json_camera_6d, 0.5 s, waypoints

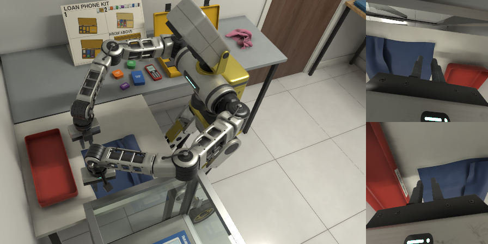R -392 90 1289, -13 64 76, 86 -31 41, 22. L -308 241 1176, -13 64 76, -93 18 -31, 22. Base. Camera 1152, 13 -64 -76
{"right": {"position": [-0.392, 0.090, 1.289], "rotation": [-0.496, -0.701, 0.512, 0.859, -0.310, 0.408], "gripper": 0.022}, "left": {"position": [-0.308, 0.241, 1.176], "rotation": [0.334, 0.748, -0.574, -0.933, 0.177, -0.312], "gripper": 0.022}, "base": [0.000, 0.000, 0.000]}

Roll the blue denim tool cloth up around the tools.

{"right": {"position": [-0.398, 0.122, 1.325], "rotation": [-0.496, -0.701, 0.512, 0.859, -0.310, 0.408], "gripper": 0.032}, "left": {"position": [-0.315, 0.273, 1.212], "rotation": [0.334, 0.748, -0.574, -0.933, 0.177, -0.312], "gripper": 0.032}, "base": [0.000, 0.000, -0.001]}
